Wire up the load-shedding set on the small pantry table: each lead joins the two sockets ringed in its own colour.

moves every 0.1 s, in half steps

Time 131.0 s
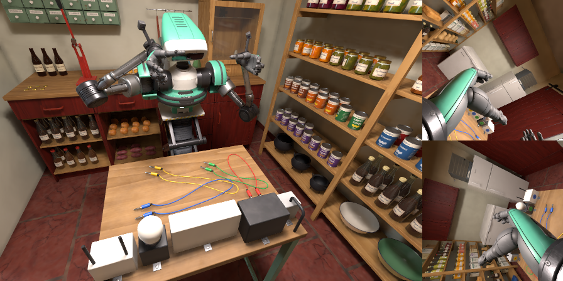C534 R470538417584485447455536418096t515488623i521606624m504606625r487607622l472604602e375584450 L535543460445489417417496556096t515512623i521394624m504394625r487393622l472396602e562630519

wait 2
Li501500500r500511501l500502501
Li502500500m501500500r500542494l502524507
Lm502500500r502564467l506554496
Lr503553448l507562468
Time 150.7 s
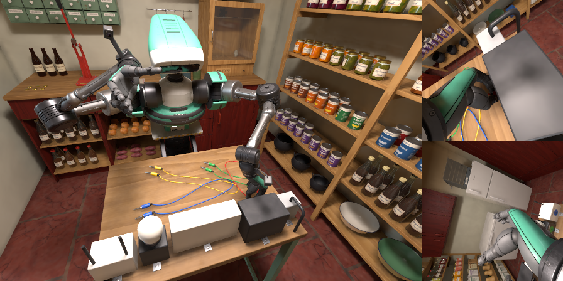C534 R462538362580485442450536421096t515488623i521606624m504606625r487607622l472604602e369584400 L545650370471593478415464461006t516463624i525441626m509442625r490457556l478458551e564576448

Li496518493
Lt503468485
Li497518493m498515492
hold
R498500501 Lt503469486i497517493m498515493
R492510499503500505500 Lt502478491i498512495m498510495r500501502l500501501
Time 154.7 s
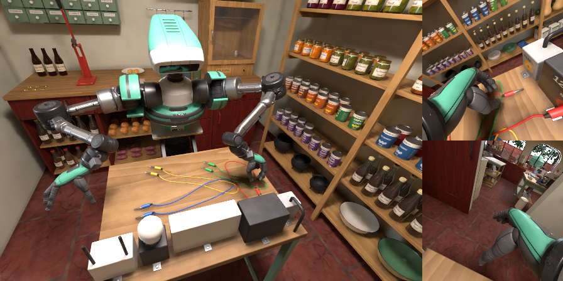C534 R396635348497594465409483463096t515488623i521606624m504606625r487607622l472604602e349595420 L555647399508597478408499461023t515473624i524434625m506434625r490460566l479461559e572568461

hold
L503504490506498501500
L508510477513498501500
L513518466521496502500
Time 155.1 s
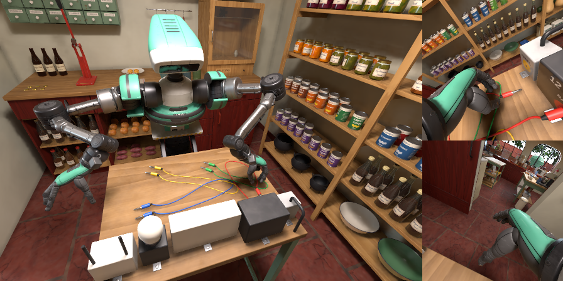C534 R396635348497594465409483463096t515488623i521606624m504606625r487607622l472604602e349595420 L556649396508598484408501460023t515473624i524434625m506434625r490460566l479461559e571569459

L514522461523496501500
L512526465521496502500
L509526474516498501500
L505526487
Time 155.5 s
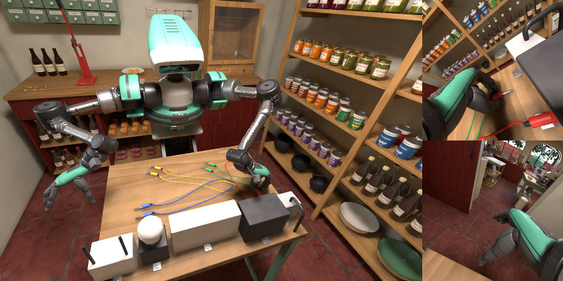C534 R396635348497594466409483463096t515488623i521606624m504606625r487607622l472604602e349595420 L558654390507600498409506459023t515473624i524434625m506434625r490460566l479461559e565572450

L502524496
L499518508
L498510514
L495504518
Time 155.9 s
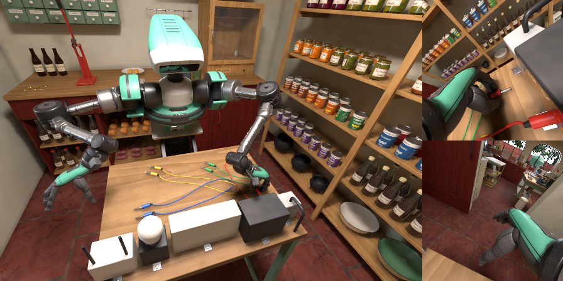C534 R396635348497594465409483463096t515488623i521606624m504606625r487607622l472604602e349595420 L558658392507600498409506459023t515473624i524434625m506434625r490460566l479461559e565574449

L494500516
hold
hold
hold
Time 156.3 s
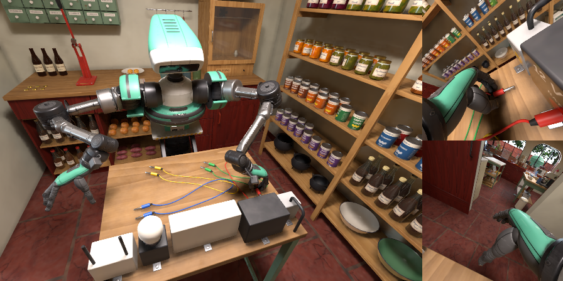C534 R396635348497594465409483463096t515488623i521606624m504606625r487607622l472604602e349595420 L557658393507600498409506459023t515472624i524434625m506434625r490460566l479461559e566574450

L501500502500502500500
L501500502500506500500t500498500i500503500m500503500
Lt500495500i500505500m500505500
L501502502m500505500
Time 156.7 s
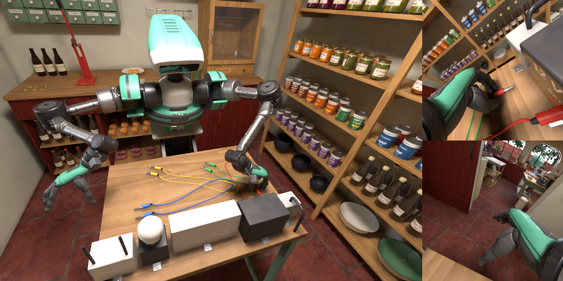C534 R396635348497594465409483463096t515488623i521606624m504606625r487607622l472604602e349595420 L558658394507600497408506461017t515470624i524438625m506437625r490460566l479461559e566574451

Lt500496500i500505500m500505500
Lt500496500i500505500m500505500
Lt500496500i500505500m500505500
Lt500495500i500505500m500505500
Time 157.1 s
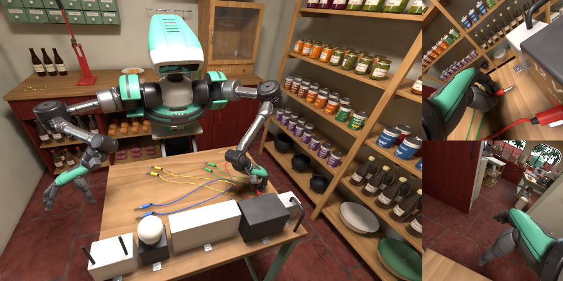C534 R396635348497594465409483463096t515488623i521606624m504606625r487607622l472604602e349595420 L558658394507600497408505461010t515467625i524442626m506443626r490460566l479461559e566574451

Lt500500499i500501500m500506500
L500502500t500500499m500506499
Lt500496499i499503499m500502499
Lt500490498i499505498m500503497r500500499
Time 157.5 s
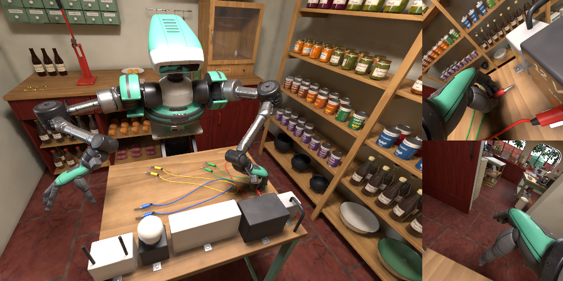C534 R396635348497594465409483463096t515488623i521606624m504606625r487607622l472604602e349595420 L558658394507600497408506461009t515468625i524443626m506445626r490460566l479461559e566574451

Lt501485497i498508498m500505497r500500497l501499498
Lt501482495i498509497m499507496
L501498502r500500497l501499497
L500484503r500500497
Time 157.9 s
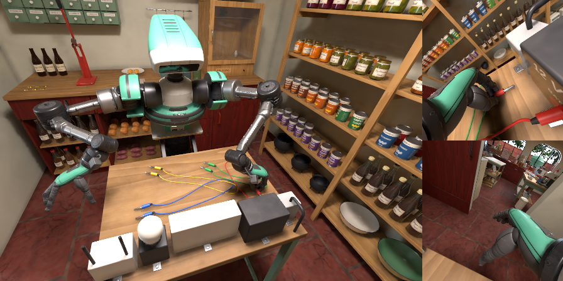C534 R396635348497594465409483463096t515488623i521606624m504606625r487607622l472604602e349595420 L558657394507600497408506461007t515466625i524444626m506445625r490460563l479460557e566574451

L498464504l500500498
L485444513496500501500r500500497l500500498
L471432521488500501500e509460530
L443438513477500502500r500499497l500499498
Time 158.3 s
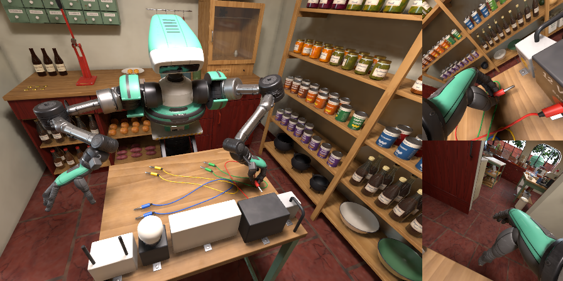C534 R396635348497594466409483463096t515488623i521606624m504606625r487607622l472604602e349596420 L554646396507599492408503461007t515466625i524444626m506445625r490460560l479460554e568569455

L417454497466498504500
L397474482463498506500r500499497l500499498
L388488476470498509500
L386502473478498510500
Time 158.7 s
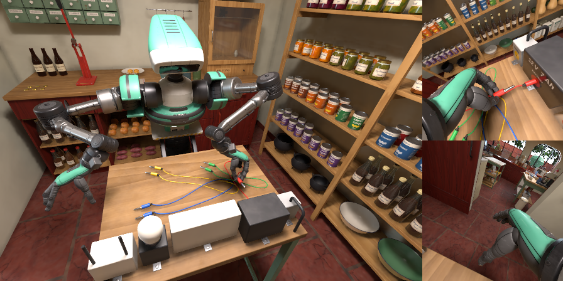C534 R396635348497594465409483463096t515488623i521606624m504606625r487607622l472604602e349596420 L535641393503596471409491460007t515466625i524444626m506445625r490459557l478459552e564565452

L388510473485498513500r500499499l500499499e449502448
L400512475489498512500
L415512476494498512500
L437510483496500508500r499499499
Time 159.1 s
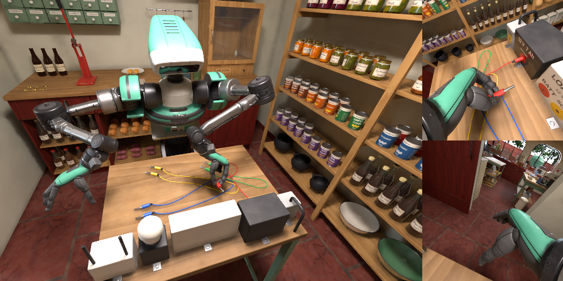C534 R396635348497594465409483463096t515488623i521606624m504606625r487607622l472604602e349596419 L513643387496593463411480459007t515466625i524444626m506445625r490458556l478458551e554566442

L456508489497500507500
L478502496
hold
hold
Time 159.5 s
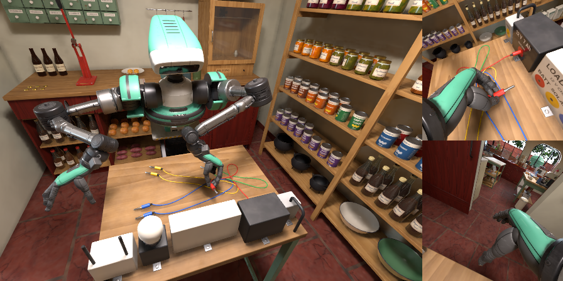C534 R396635348497594465409483463096t515488623i521606624m504606625r487607622l472604602e349596419 L509644386494593462411478459007t515466625i524444626m506445625r489458556l478458551e551568440

hold
L500500500
L502502496502502503500
L508506487507504507500
L514510475513506515500
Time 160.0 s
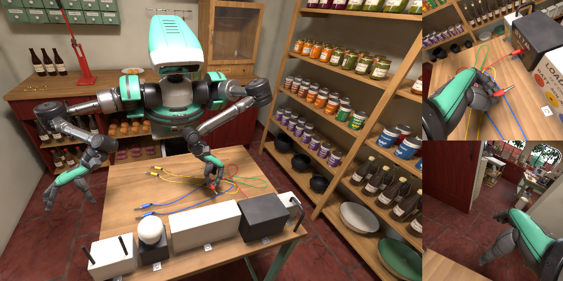C534 R396635348497594465409483463096t515488623i521606624m504606625r487607622l472604602e349596419 L509645385492593465411477460007t515466625i524444626m506445625r489458556l478458551e551568440

L519516465520508522500
L522518458523508526500
L522518455523508526500
L520514459518508522500
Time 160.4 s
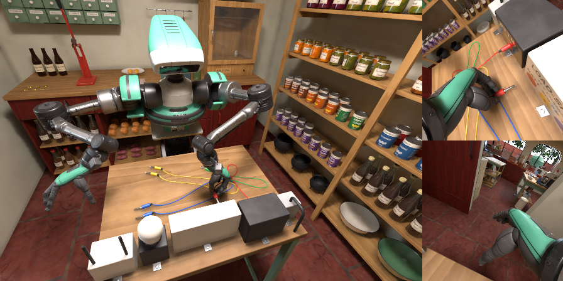C534 R396635348497594465409483463096t515488623i521606624m504606625r487607622l472604602e349596419 L512648378477595477413469461007t515466625i524444626m506445625r489458556l478458551e554574439

L516508467510506515500
L510502479505502507500
hold
hold
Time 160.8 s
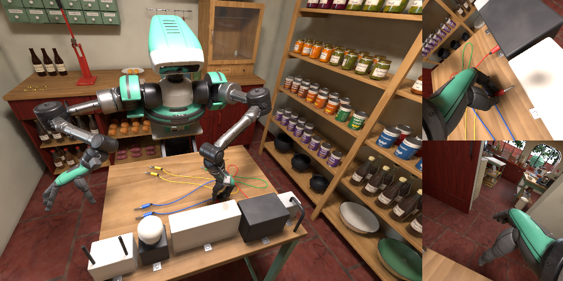C534 R396635348497594465409483463096t515488623i521606624m504606625r487607622l472604602e349596419 L515649372468594485415465461007t515466625i524444626m506445625r489458556l478458551e553577438

hold
L503500493
L504500485
L506500481499500498500
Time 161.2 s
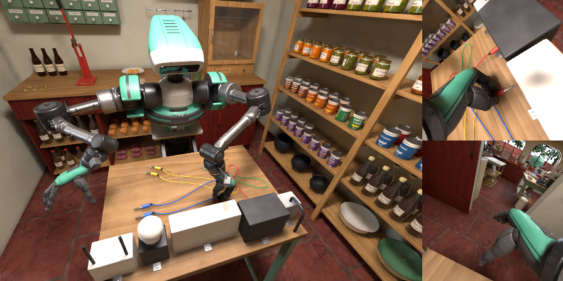C534 R396635348497594465409483463096t515488623i521606624m504606625r487607622l472604602e349596419 L515649371468594485415465461007t515466625i524444626m506445625r489458556l478458551e552577437

L506498481
L507498485
L504498488
hold
